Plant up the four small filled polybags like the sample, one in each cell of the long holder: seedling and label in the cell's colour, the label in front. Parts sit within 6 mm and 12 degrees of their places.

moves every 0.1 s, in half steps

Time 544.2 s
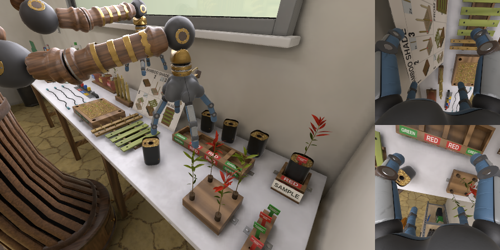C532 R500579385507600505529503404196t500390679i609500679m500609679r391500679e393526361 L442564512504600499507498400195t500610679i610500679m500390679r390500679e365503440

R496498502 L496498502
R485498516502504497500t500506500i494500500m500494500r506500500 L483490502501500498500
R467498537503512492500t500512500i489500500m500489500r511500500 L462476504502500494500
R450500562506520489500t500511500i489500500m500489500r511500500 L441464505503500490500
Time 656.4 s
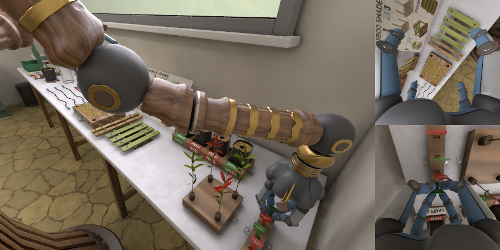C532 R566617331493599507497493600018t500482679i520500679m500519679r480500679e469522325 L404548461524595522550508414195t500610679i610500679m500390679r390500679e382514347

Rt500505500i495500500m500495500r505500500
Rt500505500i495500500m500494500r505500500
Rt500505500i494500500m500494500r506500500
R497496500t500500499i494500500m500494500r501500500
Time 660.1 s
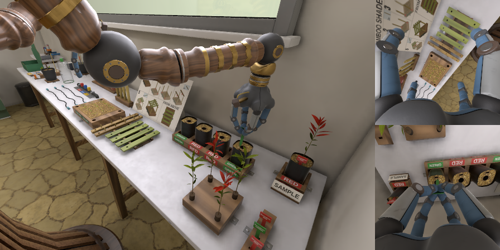C532 R555588391497600504504497600003t500489678i512499678m499512678r487501678e461519348 L404548461524595522550508414195t500610679i610500679m500390679r390500679e382514347

hold
R497500498498502499500m503484490r516495490
R497504498495504496500
R496508499494504495500
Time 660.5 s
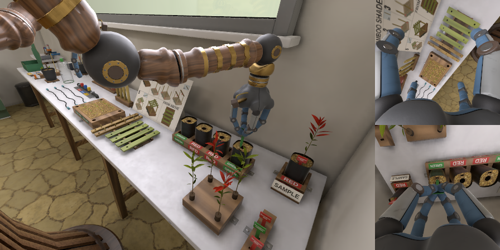C532 R555589391498600501506499600003t500489678i512499678m500511678r488501678e460519348 L404548461524595522550508414195t500610679i610500679m500390679r390500679e382514347

R494508501
R496508499
R498508499
R498508499
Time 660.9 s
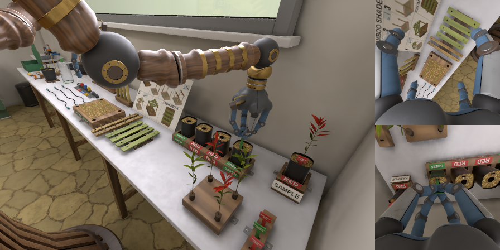C532 R555591391499600500507500600003t500489678i512499678m500511678r488501678e460519348 L404548461524595522550508414195t500610679i610500679m500390679r390500679e382514347

R497506500
R498504503
R499500504
R497498500r515494491
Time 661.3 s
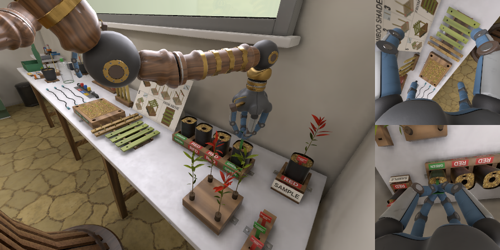C532 R556593391499600500507500600003t500489678i512499678m500511678r488501678e461519348 L404548461524595522550508414195t500610679i610500679m500390679r390500679e382514347

R495498496
R495502496
R496506499
R497510500
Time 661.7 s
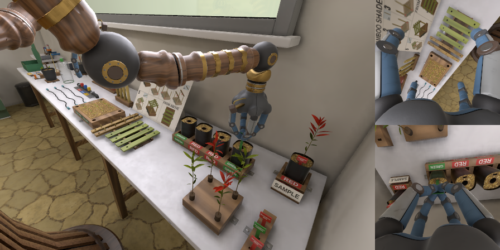C532 R555594391499600500507500600003t500489678i512499678m500511678r488501678e460519348 L404548461524595522550508414195t500610679i610500679m500390679r390500679e382514347

R497510500
R497508500
R496508499
R496508499
